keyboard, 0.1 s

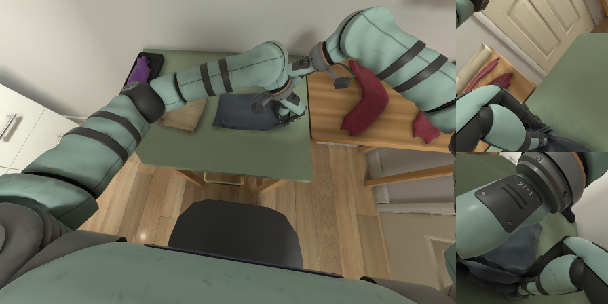R 156 393 334, -2 100 0, -97 -2 24, 0, tips 12 33 106, 17 43 106, 3 41 106. L 164 420 247, 0 100 0, -97 0 24, 0, tips 11 -30 105, 18 -40 105, 4 -42 106. Base. Camera 1203, -4 94 33, 100 4 0

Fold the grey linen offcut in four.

L> a7 r7
